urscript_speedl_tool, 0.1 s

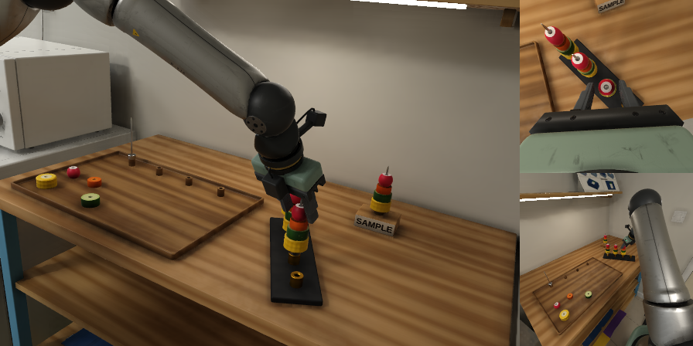R 98 334 703, 33 87 38, 74 0 -67, 45. Base. Camera 454, 3 36 93, 100 -8 0

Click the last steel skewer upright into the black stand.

speedl(in_tool([-0.078, -0.037, -0.088, 0.00, 0.00, 0.00]), a=5)
rq_move(150)
set_base([0.000, 0.000, 0.00])
